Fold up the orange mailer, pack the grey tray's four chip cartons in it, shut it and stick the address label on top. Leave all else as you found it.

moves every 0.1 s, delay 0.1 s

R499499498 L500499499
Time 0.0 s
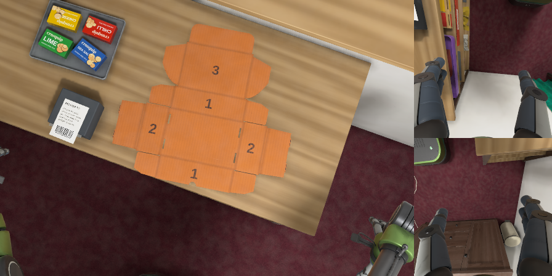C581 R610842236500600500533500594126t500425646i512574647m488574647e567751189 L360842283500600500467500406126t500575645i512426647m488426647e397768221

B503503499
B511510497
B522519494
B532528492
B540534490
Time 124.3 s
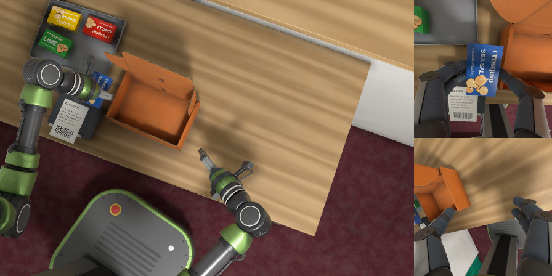C581 R511851290485588545568542440104t500439645i512560647m488560647e471804193 L428856344507598519592501460052t500535645i512466646m488465646e385805258

L572500469
L571500470
L571501473
L570502477
L565504482
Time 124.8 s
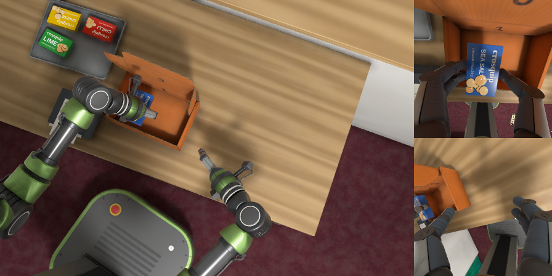C581 R511851290485588544568542440104t500439645i512560647m488560647e471804193 L458857332507598520592501460052t500535645i512466646m488466646e384805259

L545503489
L524501494
hold
hold
hold
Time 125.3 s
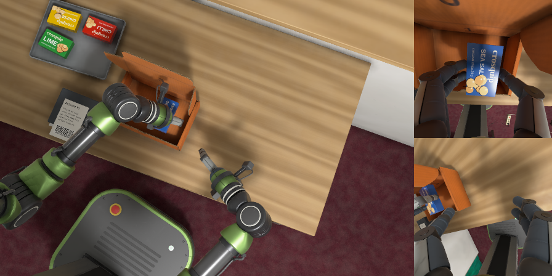C581 R511852290485588545568542440104t500439645i512560647m488560647e471804193 L473858328508598519592501461052t500535645i512466646m488466646e390805265

hold
hold
hold
L499500501
hold
hold
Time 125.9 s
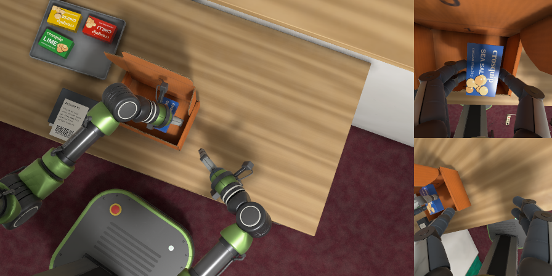C581 R511852290485588545568542440104t500439645i512560647m488560647e471804193 L473858328508598519592500461052t500535645i512466646m488466646e390805265

hold
hold
L500518500
L500537500
L499550500
L499549499
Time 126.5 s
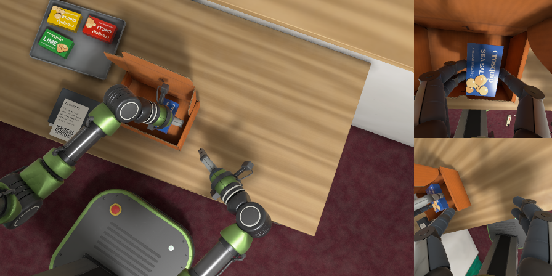C581 R511851290485588545568542440104t500439645i512560647m488560647e471804193 L473865329508598519592500461052t500535645i512466646m488466646e390805265

L499538499
L499526499t500496500i500504500m500503500
L499513499t500499500i500501500m500501500
Lt500501500i500499500m500499500
Lt500502500i500498500m500498500
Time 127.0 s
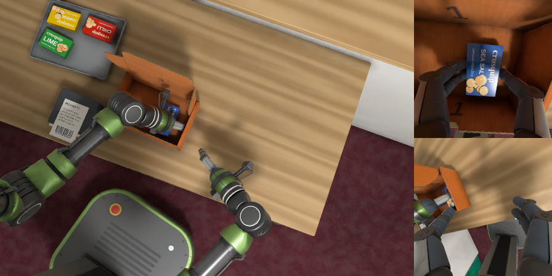C581 R511851290485588545568542440104t500439645i512560647m488560647e471804193 L473879329508598519592500461053t500535645i512465647m488465646e391805266

Lt500503500i500497500m500497500
Lt500504500i500496500m500496500
Li500497500m500497500
hold
L500496499
L499483499t500501500
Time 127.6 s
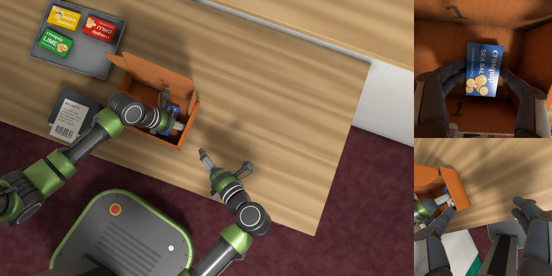C581 R511851290485588545568542440104t500439645i512560647m488560647e471804193 L473879329508598519592500461062t500540645i512461647m488461646e391805266

L498467498
L494450497
L487443497
L468454506
L449471516
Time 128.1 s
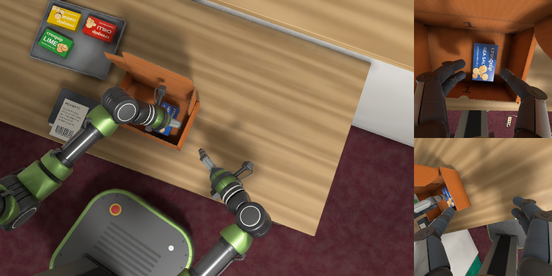C581 R511851290485588545568542440104t500439645i512560647m488560647e471804193 L470862328508598520592500461063t500540645i512461647m488461646e389805264

L433487524
L427494528
L426496529
L426497529t500504500i500496500m500496500
L426498529t500505500i500495500m500495500
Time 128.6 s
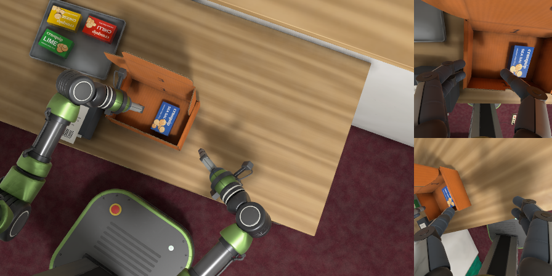C581 R511851290485588545568542440104t500439645i512560647m488560647e471804193 L443857339509598519592499461063t500541645i512461647m488461646e384805258

L426498530t500504500
L428499531
L433500532500499501500
L449502533500491501500
L468502535500482501500
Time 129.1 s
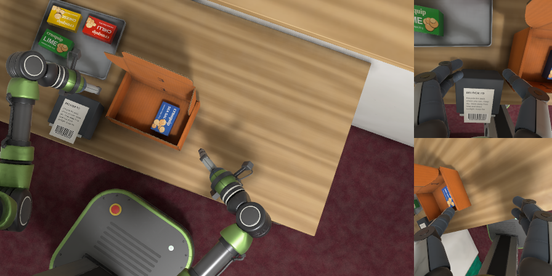C581 R511851290485588545568542440104t500439645i512560647m488560647e471804193 L413856352509598519592499461072t500545645i512456646m488456646e386805261

L489503536500473501500
L503503538500468501500
L512503538500465501500
L514503539501464500500
L515503539501464500500
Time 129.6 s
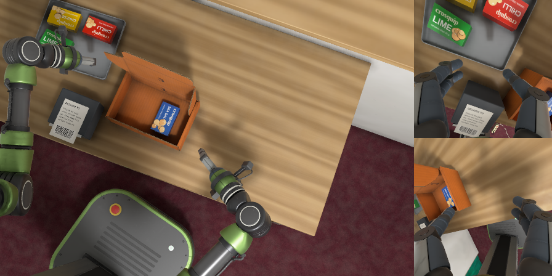C581 R511851290485588545568542440104t500439645i512560647m488560647e471804193 L410858368499598520600500501072t500545645i512456646m488456646e386804269

L515503539501464500500
L515503539501464500500
L515503539501464500500
L515503539501464500500
L515503539501464500500
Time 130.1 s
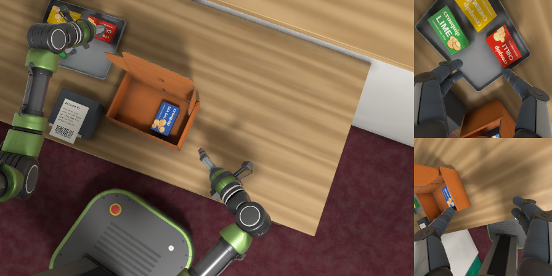C581 R511851290485588545568542440104t500439645i512560647m488560647e471804193 L416860385489598517585501552072t500545645i512456646m488456646e389803280

L515503539501464500500
L514502537501466500500
L510501526502476500500
hold
hold
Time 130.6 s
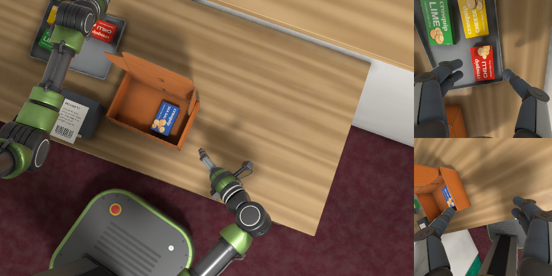C581 R511852290485588544568542440104t500439645i512560647m488560647e471804193 L421861400482598511553501585072t500545645i512456646m488456646e396798296

L500498499
hold
hold
hold
L500516499
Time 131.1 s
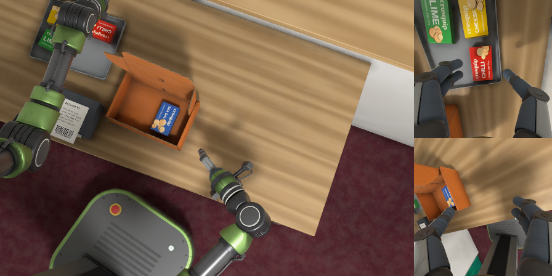C581 R511851290485588545568542440104t500439645i512560647m488560647e471804193 L422861400482598511552500585072t500545645i512456646m488456646e397797296

L499532498
L499540497
L499535498
L500527498
L500520499t500496500i500504500m500504500
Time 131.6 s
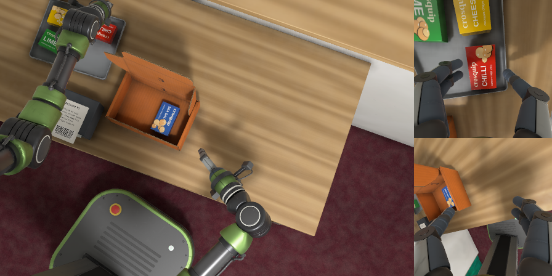C581 R511851290485588545568542440104t500439645i512560647m488560647e471804193 L421873400482598511552500585072t500545645i512456646m488456646e397796298

L500511499t500488500i500512500m500512500
Lt500496500i500503500m500503500
Lt500498500i500502500m500502500
Lt500499500i500501500m500501500
Lt500495500i500504500m500504500
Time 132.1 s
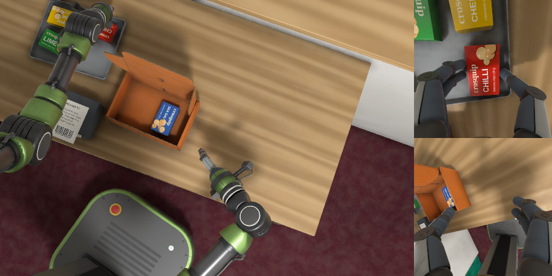C581 R511851290485588545568542440104t500439645i512560647m488560647e471804193 L421878400482598511552500585059t500539645i512462647m488462646e398796300

Lt500497500i500503500m500503500
Lt500499500i500501500m500501500
Lt500496500i500504500m500502500
Lt500495499i500505499m500503499
L500498499t500494499i500506499m500504499
L500489499i500507499m500504500
L500477499
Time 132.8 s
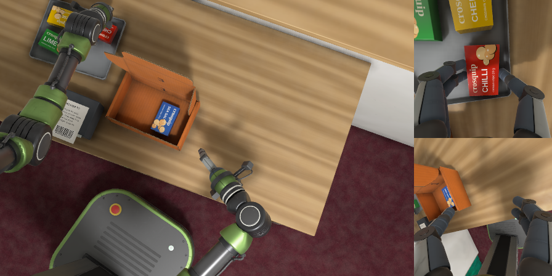C581 R511851290485588545568542440104t500439645i512560647m488560647e471804193 L421878400482598511552500585053t500535645i512464647m488466646e398796300

L499461498
L498451495500502500500
L495457485499511500500
L491470475499521500500
L488484466499530500500
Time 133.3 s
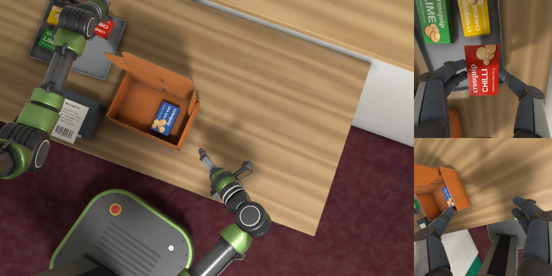C581 R511851290485588545568542440104t500439645i512560647m488560647e471804193 L421863398482598512555500584053t500535645i512464647m488467647e396798295

L486491463500534500500
L486495461500536500500
L485496461500536500500
L485496460500536500500
L486496460500536500500
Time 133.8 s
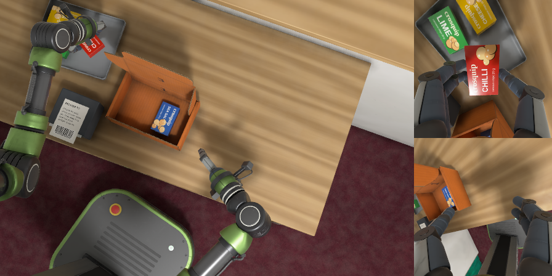C581 R511851290485588545568542440104t500439645i512560647m488560647e471804193 L416859383489598518587500549053t500535645i512464647m488467647e389803280

L486496460500536500500
L486496461500535500500
L485496461499535500500
L486497461499535500500
L493497462499534500500
